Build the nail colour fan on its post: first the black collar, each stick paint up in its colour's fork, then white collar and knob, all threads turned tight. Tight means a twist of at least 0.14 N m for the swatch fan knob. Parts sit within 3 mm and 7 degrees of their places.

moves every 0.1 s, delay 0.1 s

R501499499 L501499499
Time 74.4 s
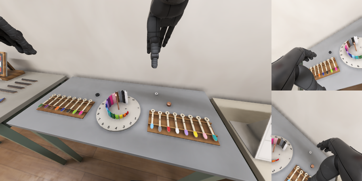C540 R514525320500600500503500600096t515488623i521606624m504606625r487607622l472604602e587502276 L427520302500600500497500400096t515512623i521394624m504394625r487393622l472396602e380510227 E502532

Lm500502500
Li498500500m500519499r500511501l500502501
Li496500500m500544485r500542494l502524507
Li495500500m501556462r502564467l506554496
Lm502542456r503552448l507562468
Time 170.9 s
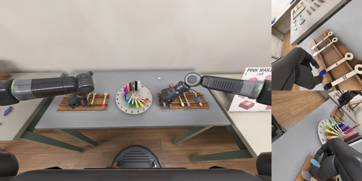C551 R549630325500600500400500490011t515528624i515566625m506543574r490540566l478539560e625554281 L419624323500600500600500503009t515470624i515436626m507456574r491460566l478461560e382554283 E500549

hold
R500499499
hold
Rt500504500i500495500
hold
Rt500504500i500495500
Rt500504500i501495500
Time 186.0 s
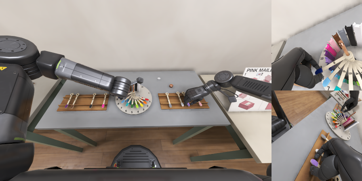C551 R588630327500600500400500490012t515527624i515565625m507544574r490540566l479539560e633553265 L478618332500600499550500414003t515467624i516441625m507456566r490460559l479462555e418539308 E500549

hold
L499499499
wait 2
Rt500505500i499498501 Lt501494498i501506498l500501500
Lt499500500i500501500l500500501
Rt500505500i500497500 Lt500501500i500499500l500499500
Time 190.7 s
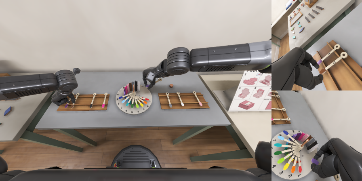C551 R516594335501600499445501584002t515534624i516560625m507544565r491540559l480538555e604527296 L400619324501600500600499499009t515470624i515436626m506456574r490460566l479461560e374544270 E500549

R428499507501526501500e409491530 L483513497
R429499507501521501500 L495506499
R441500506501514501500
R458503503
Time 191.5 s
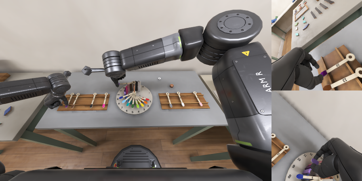C551 R476596339500600500482500598002t515534624i516560625m507544565r491540559l480538555e558526311 L390624322500600500600500507009t515470624i515436626m506456574r490460566l479461560e373546266 E500549

hold
hold
L501499499
hold
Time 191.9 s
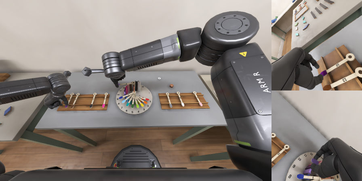C551 R476596339500600500483500598002t515534624i516560625m507544565r491540559l480538555e557527311 L390624323500600500600500507009t515470624i515436626m506456574r490460566l479461560e373546266 E500549

hold
R503498499 L502499499
R504499499 L503498500
hold
hold
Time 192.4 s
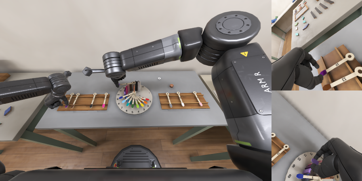C551 R476596339500600500482500598002t515534624i516560625m507544565r491540559l480538555e558527311 L390624323500600500600500507009t515470624i515436626m506456574r490460566l479461560e373546266 E500549

L501499499
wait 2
R501500498
R501504498
R501507498
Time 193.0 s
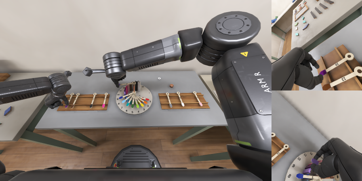C551 R476597339500600500482500598002t515534624i516560625m507544565r491540559l480538555e558527311 L390624323500600500600500507009t515470624i515436626m506456574r490460566l479461560e373546267 E500549

R501508498e497503501
R501506499e497500500
R501504499
R501502499
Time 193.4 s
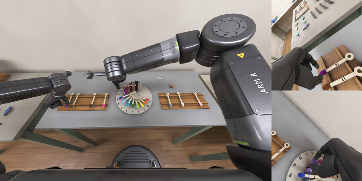C551 R476600339500600500482500598002t515534624i516560625m507544565r491540559l480538555e557528311 L390624323500600500600500507009t515470624i515436626m506456574r490460566l479461560e373546266 E500549

hold
hold
hold
R502513499 L502503499t500502501i500498500
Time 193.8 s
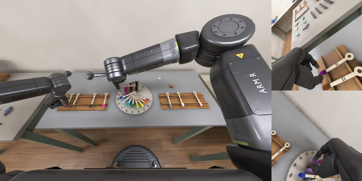C551 R476601339500600500482500598002t515534624i516560625m507544565r491540559l480538555e557528311 L390624323500600500600500507009t515470624i515436626m506456574r490460566l479461560e373546267 E500549

R502527500 L502508499
R502537499e496514504 L502511499t500502500e500508502
R501535500e492520505 L501511500e500508502
R500526499e494517504 L501508499e499510499
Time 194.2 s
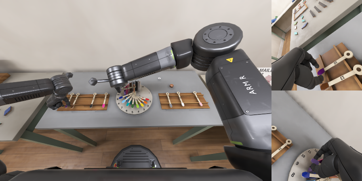C551 R477611339500600500482500598002t515534624i516560625m507544565r491540559l480538555e556532312 L391628323500600500600500507011t515472625i515435626m506456574r490460566l479461560e373547267 E500549

R500515499 L501504499
R501506499
hold
hold
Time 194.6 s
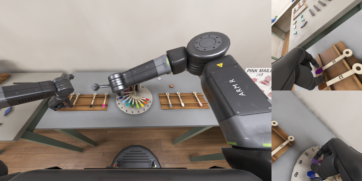C551 R476617339500600500482500598002t515534624i516560625m507544565r491540559l480538555e555538314 L391630323500600500600500507012t515472624i515435626m506456574r490460566l479461560e373550268 E500549

hold
hold
R500498499
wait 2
R501499499
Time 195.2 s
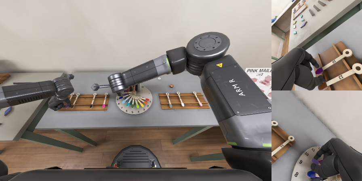C551 R476617339500600500482500598002t515534624i516560625m507544565r491540559l480538555e554538314 L391630323500600500600500507012t515472624i515435626m506456574r490460566l479461560e373550268 E500549

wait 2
Rt501506498i501494498l500499500 Lt500495500i500506500
Rt501500500i500499500l500500501
Rt500499500i500501500l500501500 Lt500495500i500506500
Rt500499500i500502500l500501500 Lt500496500i501506500
Rt500498500i500502500 Lt501498500i501504499
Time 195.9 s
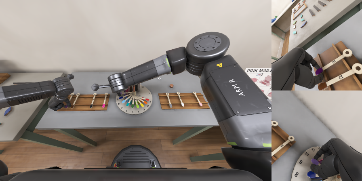C551 R476617339500600500482500598004t515533624i516561626m507544565r491540559l479538555e554538314 L391630323500600500600500507006t515468624i515439626m506456574r490460566l479461560e373550268 E500549

Ri500502500 Lt501494498i501508497m500501498r500500498l500500498
Lt501489496i502512495m500500497r500500497l501500497
Rt500498500m500499503r500500503l501500502 Lt501487496
Rm500500505r500500504l500500503 Lt501487496i502511496m500500497r500500497l501499497
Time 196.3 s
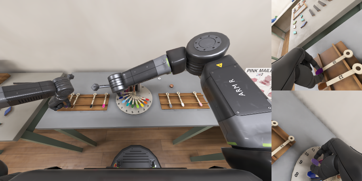C551 R476617339500600500482500598007t515531624i516563626m507544565r490540559l479538555e554538314 L391630323500600500600500507004t515468624i516442625m506456573r490460564l479461558e373550268 E500549

Ri499500500r500499503 Lm500500497r500500497
Rm500500502r500500502l500501503 Lm500500497l500500498
Rm499500502r500500502l500500502 Lm500500497r500500497l500500498
Rm499500502
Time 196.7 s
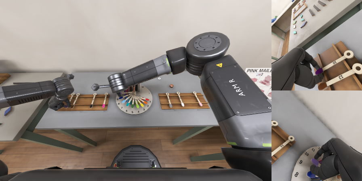C551 R476617339500600500482500598009t515530624i515564626m507543570r491539563l479539558e554538314 L391630323500600500600500507004t515468624i516442625m506456569r490460561l479460555e373550268 E500549

Rr500500502l500500501 Lm500500497r500499498l501501500
Rm500500502
Rm500500502r500500502
Rm500500502r499501501 Ll501501501
Rm500500502
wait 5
R501494500 L501489499
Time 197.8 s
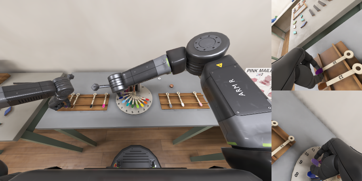C551 R476617339500600500482500598009t515530624i515564626m506543574r490540566l478539560e554538314 L391630323500600500600500507004t515468624i516442625m506456566r490459559l480462555e373550268 E500549

R501489499 L502476500500501500500
R501481499 L505457501500507500500
R503474498 L510443501500515500500
R512459498500497500500e516476494 L521438504500525500500
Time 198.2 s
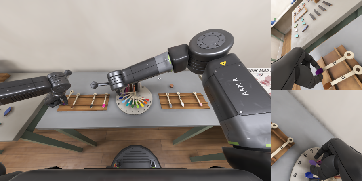C551 R476613339500600500483500598009t515530624i515564626m506543574r490540566l478539560e555536313 L392619323500600500600500502004t515468624i516442625m506456566r490459559l480462555e372548265 E500549

R524448497500493500500e534467490 L532443508500532500500
R545454496500485501500e559472486 L545454512500536500500
R562470494500479501500e579485482 L554464515500537500500e508482511
R574491493500476500500e589501476 L560477516500537500500e511483519
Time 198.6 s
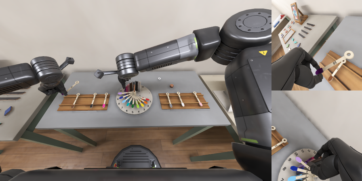C551 R488596338500600500470500595009t515530624i515564626m506543574r490540566l478539560e568525310 L405599327500600500592500460004t515467624i516442625m506456566r490459559l480462555e372543262 E500549

R576502493500475500500e587510468 L563485517500537500500e513485523
R576510492499475500500e582517461 L563493517500536500500e514490525
R575512492499475500500e577520453 L563497517500536499500e516491527
R572512492500476500500e566521450 L560499516500535499500e518491526
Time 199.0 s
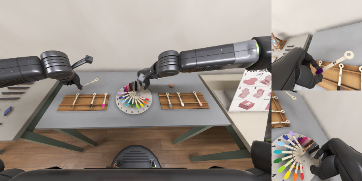C551 R516597335500600500440500580009t515530624i515564626m506543574r490540566l478539560e602528298 L428594334499600499562500422004t515467624i516442625m506456566r490459559l480462555e376537271 E500549

R571512493500476500500 L559499516501535499500e519492525
R570511493500476499500 L558499516501534499500
R569511493500476499500e540535452 L558499516500533499500
R570512493500476499500 L559500516500531499500
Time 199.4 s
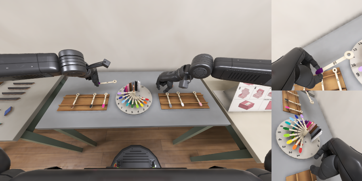C551 R543602333500600500419500558009t515530624i515564626m506543574r490540566l478539560e624537279 L450594340499600500520500402004t515467624i516442625m506456566r490459559l480462555e383534281 E500549

R574513493500475500500 L562500518500528499500
R574513492500474500500 L553502515500519499500
R574513492500473500500 L538504511501509499500e526499522
R573514492501474499500 L519506505
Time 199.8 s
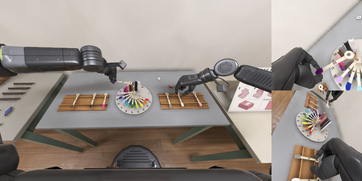C551 R571607330499600499404500529009t515530624i515564626m506543574r490540566l478539560e634549263 L472595347499600499488499401004t515467624i516442625m506456566r490459559l480462555e394533293 E500549

R573515492501474499500e503505493 L507506502
R568520492500477499500e500502500 L500503500500500499500
R563527494500482499500
R548532495500488499500
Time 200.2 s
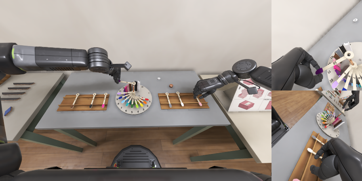C551 R599614328499600500400499498009t515530624i515564626m506543574r490540566l478539560e636551258 L476596348500600500487500401004t515467624i516442625m506456566r490459559l480462555e398533296 E500549

R527529497
R508520499
hold
hold
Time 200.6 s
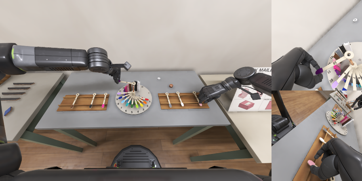C551 R609624327499600500400499491009t515530624i515564626m506543574r490540566l478539560e635554260 L476597348500600500487500401004t515467624i516442625m506456566r490459559l480462555e398533296 E500549

hold
hold
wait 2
R498499499 L497499499
R497498499 L496500499
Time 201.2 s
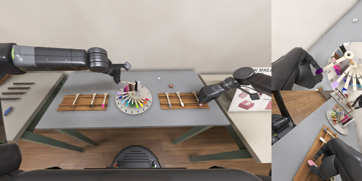C551 R609625327500600500400500491009t515530624i515564626m506543574r490540566l478539560e635554260 L476597348500600500487500401004t515467624i516442625m506456566r490459559l480462555e398533296 E500549

hold
hold
hold
L499502500
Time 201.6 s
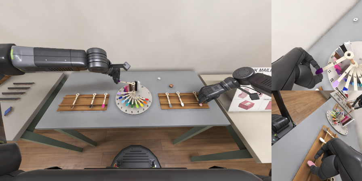C551 R608624327500600500400500491009t515530624i515564626m506543574r490540566l478539560e635554260 L475597348500600500487500401004t515467624i516442625m506456566r490459559l480462555e398533296 E500549

R499499499 L499505501
L499507500
L499507499
L499506499
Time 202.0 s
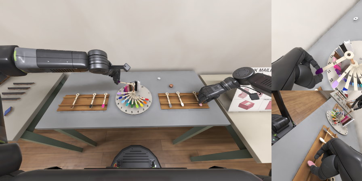C551 R608625327500600500400500491009t515530624i515564626m506543574r490540566l478539560e635554260 L475599348500600500487500401004t515467624i516442625m506456566r490459559l480462555e398535296 E500549

L500504499
L500502499
hold
hold
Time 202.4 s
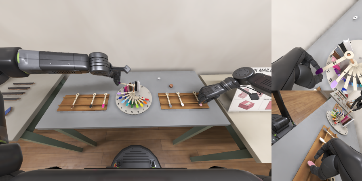C551 R608625327500600500400500491009t515530624i515564626m506543574r490540566l478539560e635554260 L475601348500600500487500401004t515467624i516442625m506456566r490459559l480462555e398536297 E500549

hold
L499511499
L499524498500499500500
L499533498e503514506
L499531499
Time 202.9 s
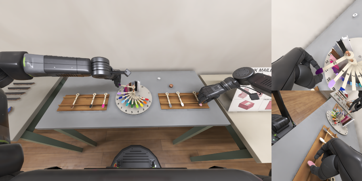C551 R608625327500600500400500491009t515530624i515564626m506543574r490540566l478539560e635554260 L475607348500600500487500401004t515467624i516442625m506456566r490459559l480462555e398538298 E500549

L498522499
L498514498
L499505499
hold
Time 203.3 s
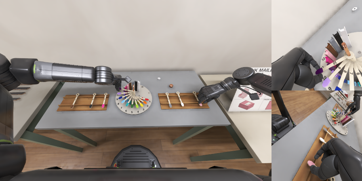C551 R608625327500600500400500491009t515530624i515564626m506543574r490540566l478539560e635554260 L475615347500600500488500401004t515467624i516442625m506456566r490459559l480462555e399543299 E500549

hold
hold
L499499499t501491497i501508497l500501501
L498499498t500497499i500503499l500501500
Lt500501500i500499500l500499500
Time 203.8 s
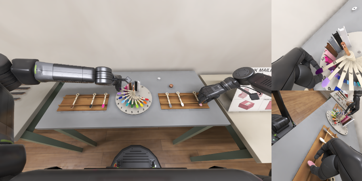C551 R608625327500600500400500491009t515530624i515564626m506543574r490540566l478539560e635554260 L475615348500600500488500401004t515467624i516442625m506456566r490459559l479463555e399543299 E500549

Lt500501500i500499500l500499500
Lt500502500i500498500
Lt500502500i500498500
hold
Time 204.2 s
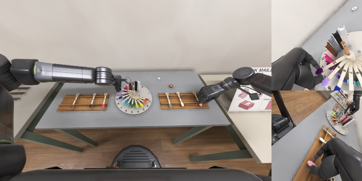C551 R608625327500600500400500491009t515530624i515564626m506543574r490540566l478539560e635554260 L475615347500600500488500401007t514470624i516440625m506456566r490459559l479462555e399543299 E500549

Li499497500m500500502r500500502l501500501
Lt501500500r500500503l501500502
Lm500500502r500500504l500499503
Lm500500502r500500503l500499503
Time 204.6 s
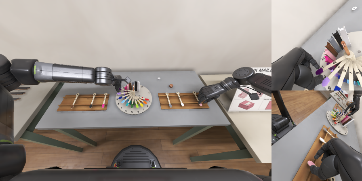C551 R608625327500600500400500491009t515530624i515564626m506543574r490540566l478539560e635554260 L475615347500600500488500401009t515471624i515437625m506456567r490459561l479462557e399543299 E500549

Lm500500502
Lm500500502r500500502
Lm500500502r500500502l500500501
Lm500500502
L500498499m500500502
L500494499m500500502r500501501
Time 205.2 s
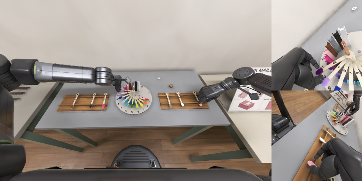C551 R608625327500600500400500491009t515530624i515564626m506543574r490540566l478539560e635554260 L475615347500600500488500401009t515471624i515436625m507456571r490459565l479461560e399543299 E500549

L499488499m500500502
L499480499m500500502
L496479496500495500500
L487485488500483500500m499500502
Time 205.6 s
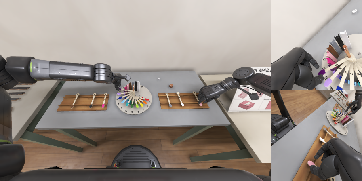C551 R608625327500600500400500491009t515530624i515564626m506543574r490540566l478539560e635554260 L475610347500600500488500401009t515471624i515436625m507456573r490460566l479461560e399541298 E500549

L478495481500470500500e502495500
L475503478500461500500e506497504
Re500499501 L476506479500457500500e513501509
L477508479500456501500e515507512
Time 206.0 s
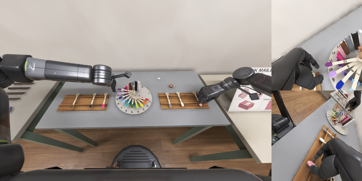C551 R608624327500600500400500491009t515530624i515564626m506543574r490540566l478539560e635554260 L468609341501600500527500404009t515471624i515436625m506456575r490460566l479461560e399538298 E500549

L478507480500455501500e516507512
L477510479500455501500e515510511
L478511480500456500500e511506508
L478512480499456500500e512500507
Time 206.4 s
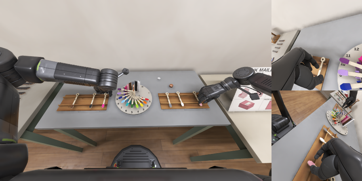C551 R608624327500600500400500491009t515530624i515564626m506543574r490540566l478539560e635553260 L459612333500600501576500435009t515471624i515436625m506456575r490460566l479461560e404541302 E500549

L478513481499456500500e512491506
L479516481499457501500e510496505
L481517484500462501500e505502503
L487520488500476500500e498514501
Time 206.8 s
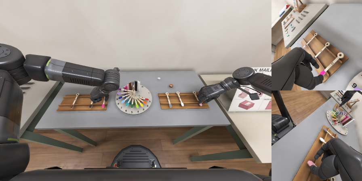C551 R608624327500600500400500491009t515530624i515564626m506543574r490540566l478539560e635553260 L451618326500600500599500488009t515471624i515436625m506456575r490460566l479461560e407540304 E500549

L492520493500489500500e494523500
L496512497
L498505499
hold
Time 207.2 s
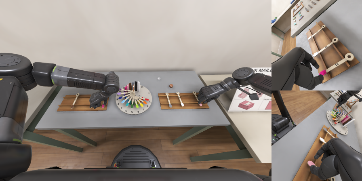C551 R608625327500600500400500491009t515530624i515564626m506543574r490540566l478539560e635553260 L449625324500600500600500503009t515471624i515436625m506456575r490460566l479461560e406547304 E500549

L500499499
Lt500501500i500498500
L500503499e498509500
L500508499e496521499
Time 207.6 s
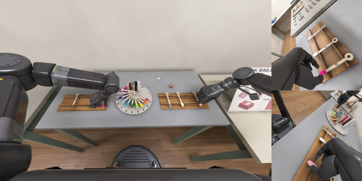C551 R608625327500600500400500491009t515530624i515564626m506543574r490540566l478539560e635553260 L449625324500600500600500503010t515471624i515435625m506456575r490460566l479461560e406547304 E500549

L500511499t500501500e496522499
L499511499
L499509499
L500506499
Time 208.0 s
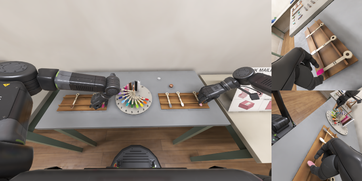C551 R608624327500600500400500491009t515530624i515564626m506543574r490540566l478539560e635553260 L449629324500600500600500503011t515472624i515435625m506456575r490460566l479461560e406554304 E500549

L500503499
hold
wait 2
Lt500497500i500504500
Lt500496500i500505500
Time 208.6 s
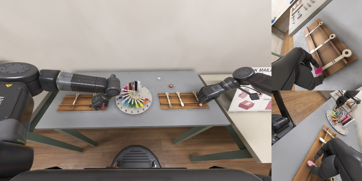C551 R608624327500600500400500491009t515530624i515564626m506543574r490540566l478539560e635553260 L449630324500600500600500503012t515472624i515435625m506456575r490460566l479461560e406555304 E500549

Li500505500
Lt500496500i501505500
Li501505500
Lt500501500i500501500
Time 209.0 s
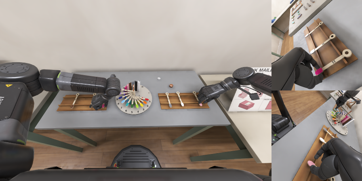C551 R608624327500600500400500491009t515530624i515564626m506543574r490540566l478539560e635553260 L449630324500600500600500503006t515468624i516440626m506456575r490460566l479461560e406555304 E500549

Lt500496499i500505498m500500499l500500499
Lt501491497i501509496m501500497r500500497l501500497
Lt501487496i502511496
Lm500500497r500500497
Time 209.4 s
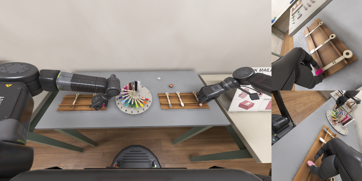C551 R608624327500600500400500491009t515530624i515564626m506543574r490540566l478539560e635553260 L449630324500600500600500503004t515468624i516442625m506456573r490460564l479461558e406555304 E500549

Lm500500497r500500497l501499497
Lm500500497
Li501511496m500500497r500500497
Lm500500497r500500497l501501500
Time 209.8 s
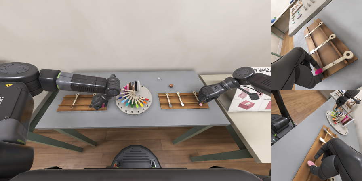C551 R608624327500600500400500491009t515530624i515564626m506543574r490540566l478539560e635553260 L449630324500600500600500503003t515467624i516442625m506456570r491460561l480460555e406555304 E500549

hold
hold
Ll501501501
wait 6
L499489499
L499477499500502500500e498481499
